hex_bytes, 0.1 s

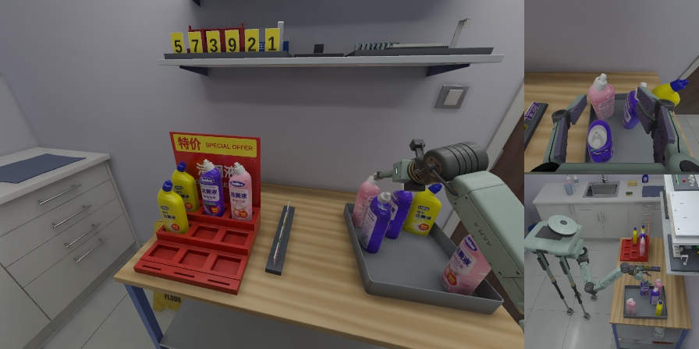R 410 293 543, 18 57 80, 98 0 -22, 79. Base. Camera 557, 0 46 89, 100 0 0

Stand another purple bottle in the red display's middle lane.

7D98E2845800800800574800800800
